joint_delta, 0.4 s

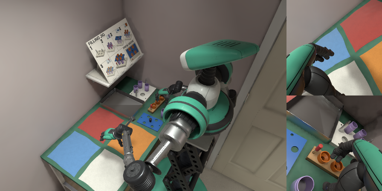R joints -33 16 -2 131 1 -61 19, 310 -230 128, 0 1 -100, 100 -8 0, 52, tips 15 13 124, 24 80 126, 7 81 125, -10 40 66, -21 39 60. L joints 29 82 -61 129 28 -51 67, 378 277 204, 0 -1 -100, -100 0 0, 96, tips 15 12 123, 21 -106 124, 4 -106 125, -13 -107 122, -28 -104 102. Torso joints 441. Base. Camera -124 797 1273, 36 -62 -70, -86 -51 1

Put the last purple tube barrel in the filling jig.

R434465457498421560524501t500500500i500500500m500500500r500500499l500500500 L501498500499500498499500 B500500500
